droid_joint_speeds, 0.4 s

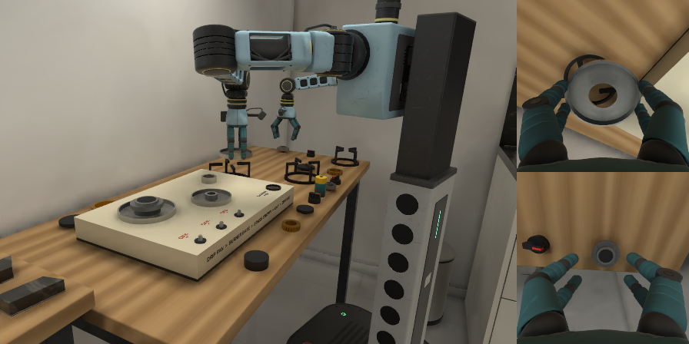R joints 79 38 -91 67 85 -79 9, 576 -256 74, 0 0 -100, 94 35 0, 64, tips 18 -41 131, 19 40 131, -19 40 131, -19 -40 131. L joints 90 65 -104 123 82 -78 18, 394 228 109, 1 -1 -100, -75 66 -1, 93, tips 19 55 132, 19 -55 133, -19 -56 132, -19 56 132. Torso joints 712. Base. Camera -399 1010 361, 64 -72 -28, -74 -67 3

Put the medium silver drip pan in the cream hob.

[0.00, 0.00, 0.00, -0.01, 0.00, 0.00, 0.00, 0.42, 0.000, 0.000, 0.000, 0.000, 0.000, 0.000, 0.000, 0.000, 0.000, 0.000, 0.000, 0.000, -0.02, 0.85, 0.04, 0.20, -0.02, -0.05, -0.65, 0.29, 0.000, 0.000, 0.000, 0.000, 0.000, 0.000, 0.000, 0.000, 0.000, 0.000, 0.000, 0.000, 0.000, 0.000, 0.000, 0.000]
